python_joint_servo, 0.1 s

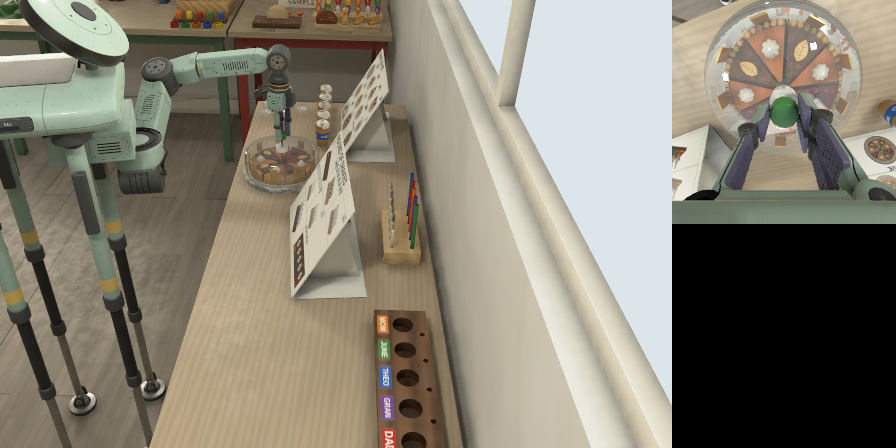R joints -83 112 80 96 67 97 -163, 651 262 155, 0 0 -100, 54 84 1, 32. Torso joints 602. Base. Camera 369 -1531 1045, 21 80 -57, 97 -24 2
arm.servo_j([-1.454, 1.950, 1.390, 1.667, 1.177, 1.700, -2.848])
arm.gripper.move(0.032)
torso.move(0.602)
base.move(0.000, 0.000, 0.000)

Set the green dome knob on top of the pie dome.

arm.servo_j([-1.457, 1.940, 1.401, 1.680, 1.186, 1.686, -2.851])
arm.gripper.move(0.023)
